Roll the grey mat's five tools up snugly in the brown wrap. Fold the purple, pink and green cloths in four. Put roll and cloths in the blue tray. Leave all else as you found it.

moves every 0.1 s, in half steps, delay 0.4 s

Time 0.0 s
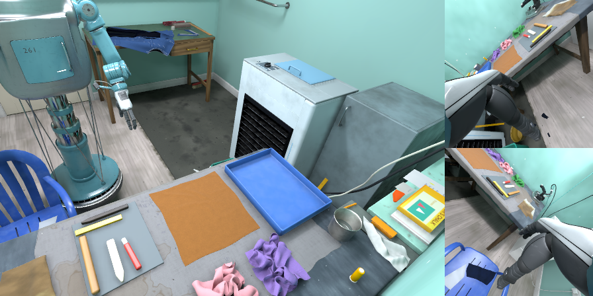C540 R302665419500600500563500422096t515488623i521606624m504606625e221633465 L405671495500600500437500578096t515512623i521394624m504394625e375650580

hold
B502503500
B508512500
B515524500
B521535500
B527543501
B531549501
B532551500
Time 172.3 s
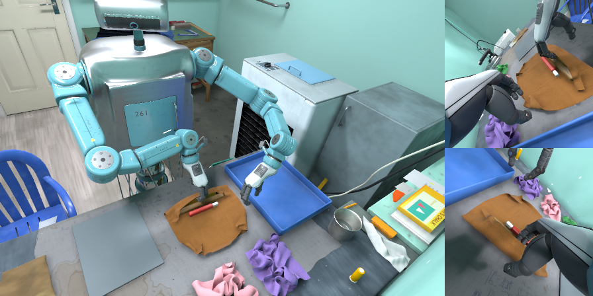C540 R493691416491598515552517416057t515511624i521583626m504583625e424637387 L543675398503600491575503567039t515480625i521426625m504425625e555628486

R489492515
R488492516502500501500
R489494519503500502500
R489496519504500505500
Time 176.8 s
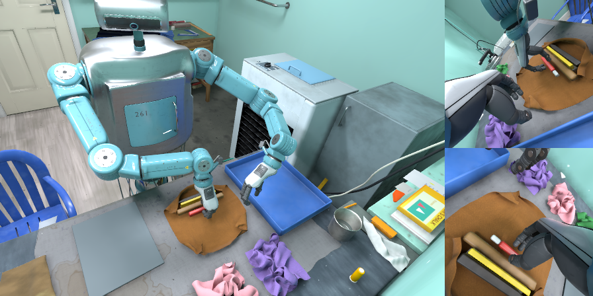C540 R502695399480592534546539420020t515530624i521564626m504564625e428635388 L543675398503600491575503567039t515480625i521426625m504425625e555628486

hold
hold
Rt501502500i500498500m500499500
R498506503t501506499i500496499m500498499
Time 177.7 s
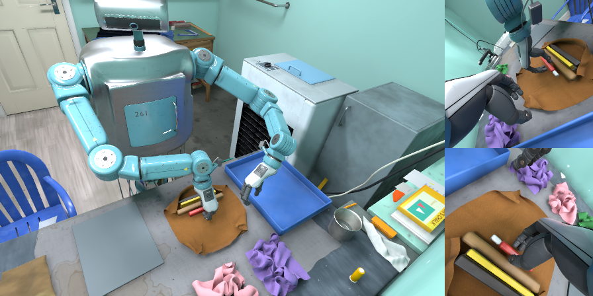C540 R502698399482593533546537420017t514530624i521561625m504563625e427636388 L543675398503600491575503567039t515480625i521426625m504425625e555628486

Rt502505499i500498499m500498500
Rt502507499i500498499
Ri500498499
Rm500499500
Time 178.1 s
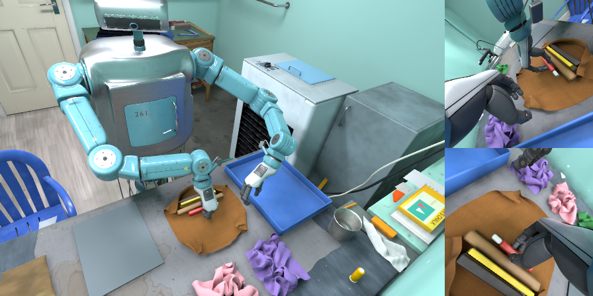C540 R502697399482593533546537420012t514533624i521558625m504561625e427636388 L543675398503600491575503567039t515480625i521426625m504425625e555628486

Rt502507498i500498500m500499500
hold
Rm500499500
hold
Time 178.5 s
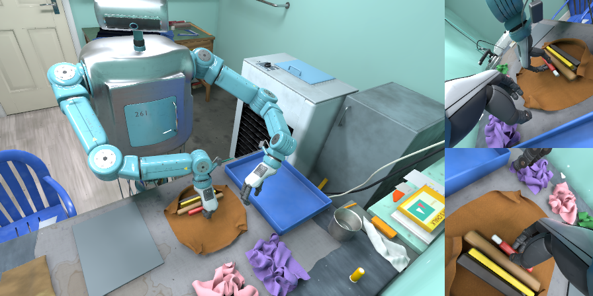C540 R502697400482593533546537420010t514533624i521557624m504559625e427636388 L543675398503600491575503567039t515480625i521426625m504425625e555628486

Rt501504499
hold
hold
R501504494496500500500
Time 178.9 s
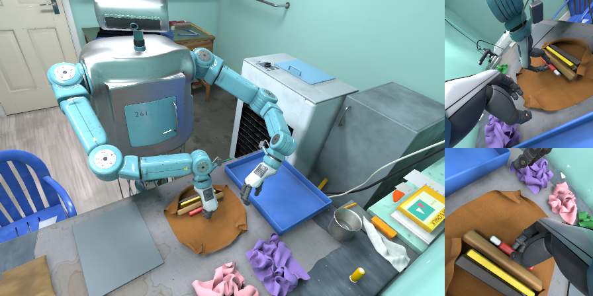C540 R502698400482593532546537419005t515536623i521556624m504558625e427636388 L543675398503600491575503567039t515480625i521426625m504425625e555628486

R507502488494500499500t501501500i500502500m500502500
R508500486493500496500t501496501i500506501m500504501
R507500488491500495500t500495501i500507501m500505501e500492496
R504498489490500494500t500492501i500507501m500506501
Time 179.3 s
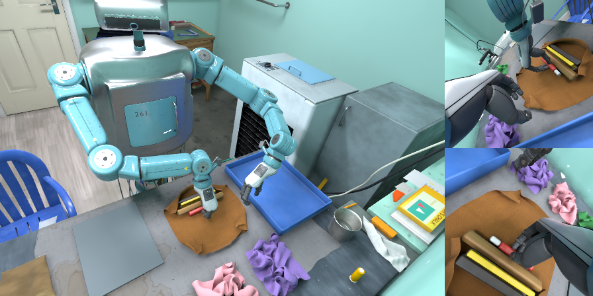C540 R502698400482593532546537419006t515536623i521556624m504558625e427636388 L543675398503600491575503567039t515480625i521426625m504425625e555628486

R506496490490500494500t500496500i500503500m500503500
R506496490490500494500t500494500i500505500m500504500
R509496489490500494500i500503500m500502500
R509498489490500494500i500504500m500503500
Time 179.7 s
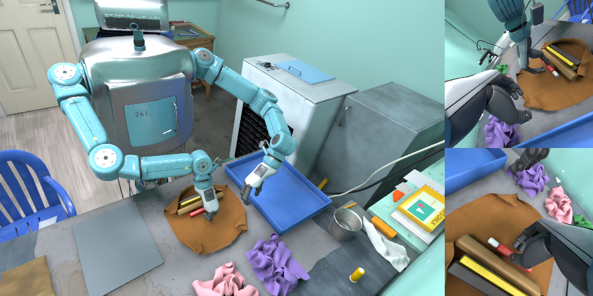C540 R503697397485595527547531417016t515531624i521562625m504562625e428635388 L543675398503600491575503567039t515480625i521426625m504425625e555628486

R507498492490500494500t500499500
R504500493490500494500
R504500493490500494500t500501500
R502494497488500493500
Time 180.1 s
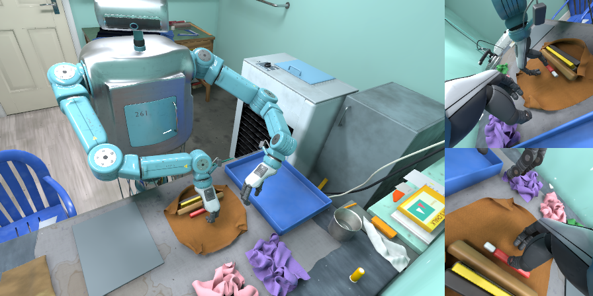C540 R505697394489597520548523415026t515525624i521567625m504567626e427635387 L543675398503600491575503567039t515480625i521426625m504425625e555628486

R499488502484500491500
R493486512479500488500
R486486520477500487500
R485492523477500487500
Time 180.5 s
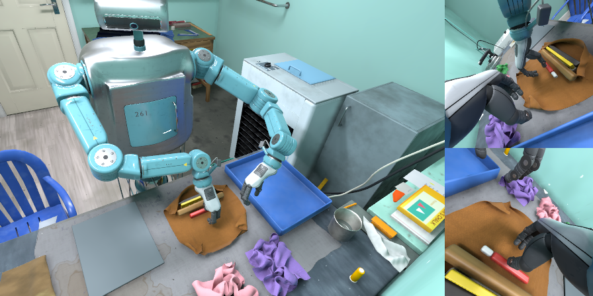C540 R506696392493599512549514414029t515524624i521568625m504568625e427635387 L543675398503600491575503567039t515480625i521426625m504425625e555628486

R486496520479500488500e499504502
R493500512488500493500
hold
hold
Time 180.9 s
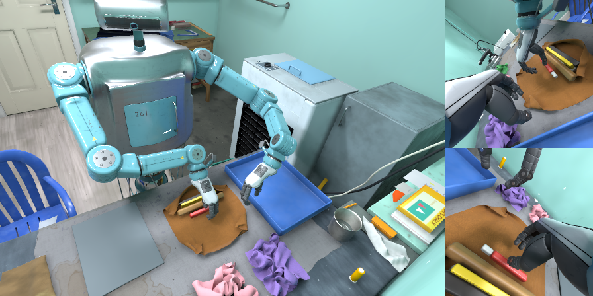C540 R505693395502600497550497413028t515525624i521568625m504568625e426636386 L543675398503600491575504567039t515480625i521426625m504425625e555628486

R500500500
R499500502502500501500t500498500i500502500m500502500
R497498505512498507500
R495498509523496513500t500497500i500502500m500503500
R493500508528496516500t500497500i500502500m500503500
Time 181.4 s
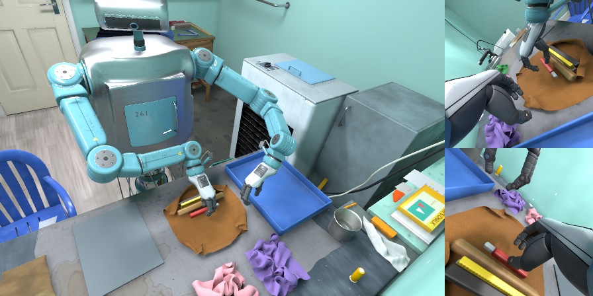C540 R504693396506599489549488414028t515525624i521568625m504568625e425636387 L543675398503600491575504567039t515480625i521426625m504425625e555628486

R494506510527498517500i500502500
R496510507525500516500t500497500i500503500m500503500
R498514503521500512500
R500512500512500507500i500502500
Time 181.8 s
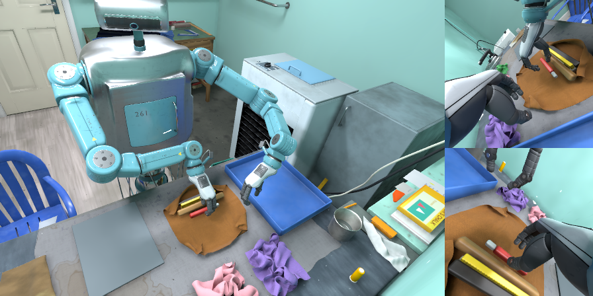C540 R503693398501600498551497414032t515523624i521570625m504570625e425636386 L543675398503600491575504567039t515480625i521426625m504425625e555628486

R500510500505500503500t501497500
R502506497
R504504493
R505504491
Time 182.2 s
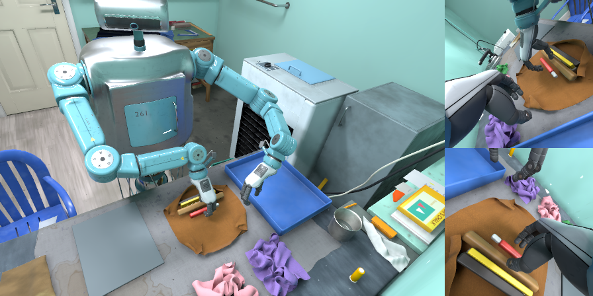C540 R502695400490598516551518416037t515521624i521573625m504574625e425636386 L543675398503600491575503567039t515480625i521426625m504425625e555628486

R506502490
R506502490t500501500
R508500491t500499500i500502500m500502500
R505494491498500499500
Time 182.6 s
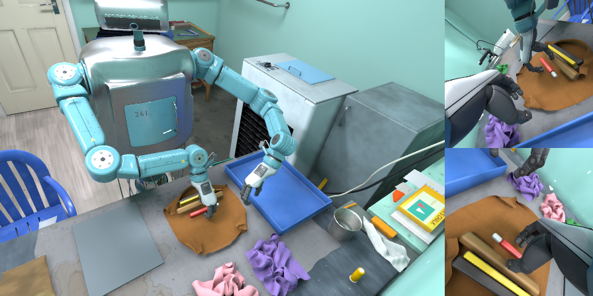C540 R502696399489598518550521416040t515519624i521574625m504574625e425636386 L543675398503600491575503567039t515480625i521426625m504425625e555628486

R504488493497500498500
hold
hold
hold
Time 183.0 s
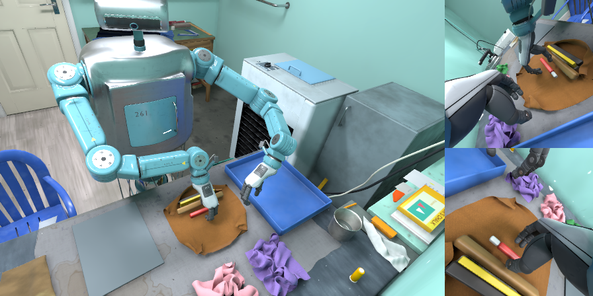C540 R503696397489598518550521416040t515519624i521574625m504574625e426636387 L543675398503600491575503567039t515480625i521426625m504425625e555628486

R497492505495500497500t500494500i500505500m500506500e498492495
R492486509491500495500t500489500i500511500m500511500
R490482513491500495500t500484500i500515500m500515500
R491484516491498495500t500483500i500517500m500517500
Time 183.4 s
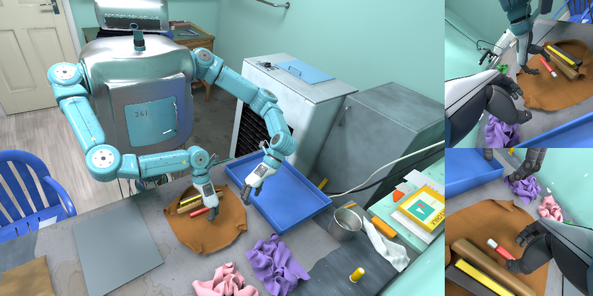C540 R504695396490598517551519416043t515518624i521576625m504576626e426635386 L543675398503600491575503567039t515480625i521426625m504425625e555628486

R490486517490498494500
R489488519491498492500
R486490520491500492500t500498500
R486492520490500494500
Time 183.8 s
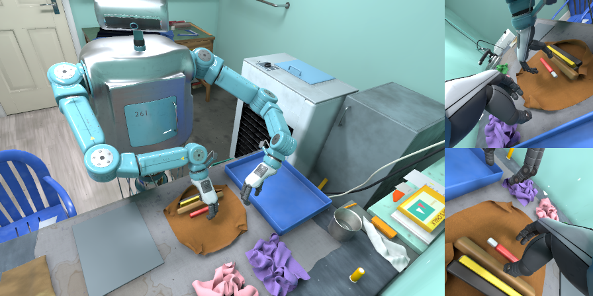C540 R503692398493599512551514415064t515508624i521587625m504587626e425634385 L543675398503600491575503567039t515480625i521426625m504425625e555628486

R487494518491498495500
R489496519491498495500
hold
R497500505
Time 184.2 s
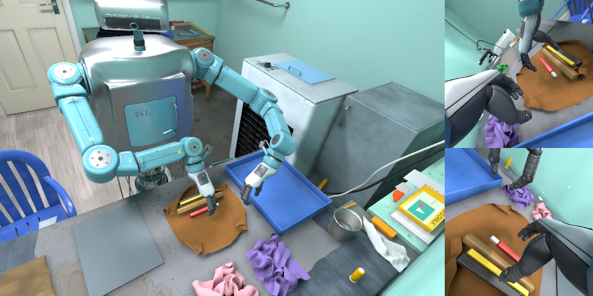C540 R500690401498600505552505415088t515496624i521598625m504598626e424635385 L543675398503600491575504567039t515480625i521426625m504425625e555628486

hold
hold
R498512503t500498500i500502500m500501500
R496524507502502501500
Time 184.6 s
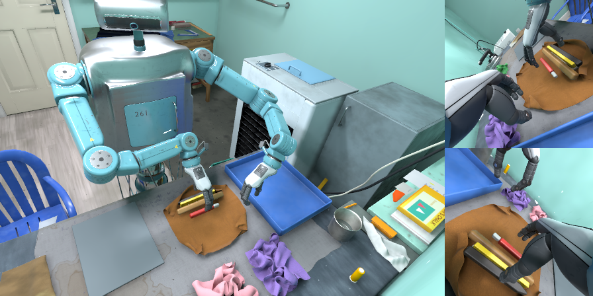C540 R498689405501600498553498415088t515495624i521598625m504599626e424636385 L543675398503600491575504567039t515480625i521426625m504425625e555628486

R496528507
R497526505e502506505
R499524502
R500524500
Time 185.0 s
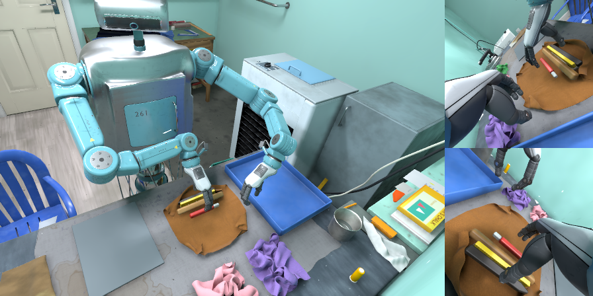C540 R498690405501600499553498415090t515494624i521600625m504599626e424636385 L543675398503600491575503567039t515480625i521426625m504425625e555628486

R499524502
R499522502
R500514500
hold
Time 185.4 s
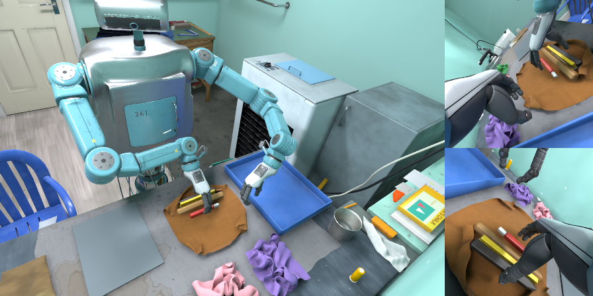C540 R498696406501600499552499415091t515493624i522600625m504599626e424638387 L543675398503600491575503567039t515480625i521426625m504425625e555628486

hold
hold
R501500498t500503501i500498501
Rt500507501i499496501m500499500
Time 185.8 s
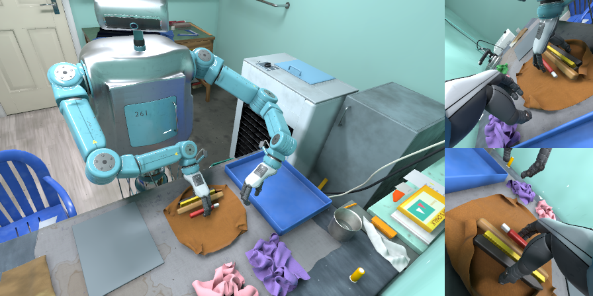C540 R497700406501600499553499415091t515493624i522600625m504599626e423640388 L543675398503600491575503567039t515480625i521426625m504425625e555628486

R502500497t500504500i500496500m500497500
R502498497t500502500i500499500m500499500
R502498497t500505501i500497500m500498500
R502500497t500505501m500498500
R503500495t500507501i500496501m500497500
